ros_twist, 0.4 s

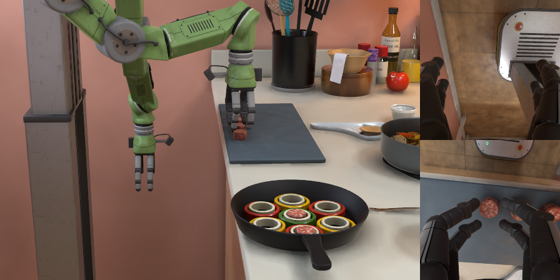R 348 -83 971, 0 0 -100, -13 99 0, 27, tips 19 -21 147, 18 22 147, -18 22 147, -18 -21 147. L 85 284 679, 0 0 -100, 0 -100 0, 126, tips 18 74 147, 18 -74 147, -18 -74 147, -18 74 147. Base. Camera 211 -1710 1455, 4 95 -31, 100 -4 0

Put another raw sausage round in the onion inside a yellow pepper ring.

right_twist: {linear: {x: 0.001, y: -0.001, z: -0.004}, angular: {x: 0.00, y: 0.00, z: 0.00}}
right_gripper: {position: 0.027}
right_thumb: {thumb_x: 0.000, thumb_y: 0.000, thumb_z: 0.000}
right_index: {index_x: 0.000, index_y: 0.000, index_z: 0.000}
right_middle: {middle_x: 0.000, middle_y: 0.000, middle_z: 0.000}
right_ring: {ring_x: 0.000, ring_y: 0.000, ring_z: 0.000}
left_twist: {linear: {x: 0.000, y: 0.000, z: 0.000}, angular: {x: 0.00, y: 0.00, z: 0.00}}
left_gripper: {position: 0.126}
left_thumb: {thumb_x: 0.000, thumb_y: 0.000, thumb_z: 0.000}
left_index: {index_x: 0.000, index_y: 0.000, index_z: 0.000}
left_middle: {middle_x: 0.000, middle_y: 0.000, middle_z: 0.000}
left_ring: {ring_x: 0.000, ring_y: 0.000, ring_z: 0.000}
cmd_vel: {linear: {x: 0.000, y: 0.000}, angular: {z: 0.000}}
